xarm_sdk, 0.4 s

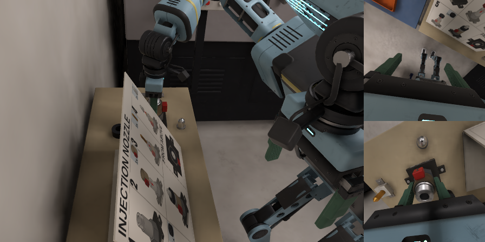R 452 -359 64, 1 0 -100, 36 93 0, 48. L 397 171 311, 0 0 -100, 0 -100 0, 110. Base. Camera 663 355 636, -30 -70 -64, -94 34 7
right.set_servo_cartesian([451.9, -358.9, 64.4, 180.0, 0.5, 158.9])
right.set_gripper_position(372)
left.set_servo_cartesian([397.2, 170.9, 310.7, 179.9, 0.0, 0.1])
left.set_gripper_position(850)
base.move(0.0, 0.0, 0.0)

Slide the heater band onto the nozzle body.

right.set_servo_cartesian([451.4, -358.9, 58.3, 180.0, 0.5, 159.0])
right.set_gripper_position(294)
base.move(0.0, -0.1, 0.0)
